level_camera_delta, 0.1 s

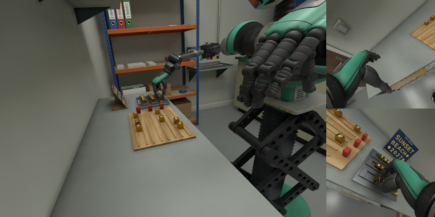R -40 277 892, -1 100 0, -97 -1 -25, 6, tips 15 31 124, 15 61 126, 7 45 63, -10 43 56, -22 42 51. L 178 82 243, 0 100 0, 98 0 20, 96, tips 15 12 123, 21 -106 124, 4 -106 125, -12 -107 122, -28 -104 102. Camera 317, -3 37 93, 100 8 0

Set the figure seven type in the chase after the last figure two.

R500501500500500500499t500499500i500501500m500500500r500499500l500500500 L500500500
